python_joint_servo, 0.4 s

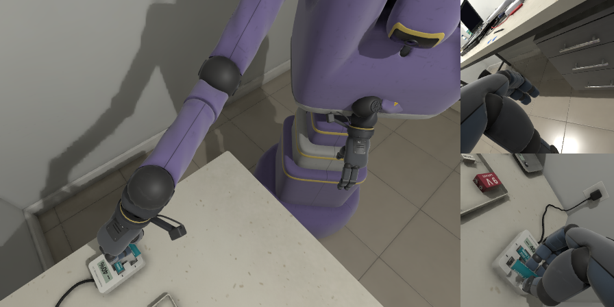R joints 42 27 -2 57 -7 -70 30, 580 -556 819, -17 -16 -97, 73 -69 -2, 7, tips 17 27 105, 26 50 106, 7 50 106. L joints 8 4 -70 98 -31 -82 71, 284 -42 711, 0 0 -100, -100 0 0, 83, tips 17 11 104, 26 -92 107, 7 -92 107. Torso joints 352. Camera 700 -319 1360, -56 -7 -82, -11 99 -2
right.servo_j([0.734, 0.471, -0.037, 0.991, -0.115, -1.226, 0.517])
right.gripper.move(0.007)
right.move_thumb(0.017, 0.027, 0.105)
right.move_index(0.026, 0.050, 0.106)
right.move_middle(0.007, 0.050, 0.106)
left.servo_j([0.144, 0.063, -1.213, 1.704, -0.540, -1.437, 1.232])
left.gripper.move(0.083)
left.move_thumb(0.017, 0.011, 0.104)
left.move_index(0.026, -0.092, 0.107)
left.move_middle(0.007, -0.092, 0.107)
torso.move(0.352)

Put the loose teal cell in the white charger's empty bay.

right.servo_j([0.808, 0.477, -0.060, 0.825, -0.161, -1.143, 0.536])
right.gripper.move(0.000)
right.move_thumb(0.020, 0.056, 0.091)
right.move_index(0.026, 0.031, 0.095)
right.move_middle(0.007, 0.038, 0.101)
